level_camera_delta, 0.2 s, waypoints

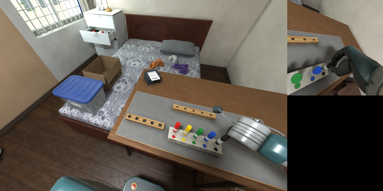R 388 498 190, 3 100 1, 88 -3 47, 15, tips 15 30 124, 24 60 126, 7 60 125, -10 42 56, -22 42 51. Base. Camera 1446, 0 75 66, 100 0 0

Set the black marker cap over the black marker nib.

R501517500501500499485t500511497i499493497m500495498r500500500l501500500 B500500500
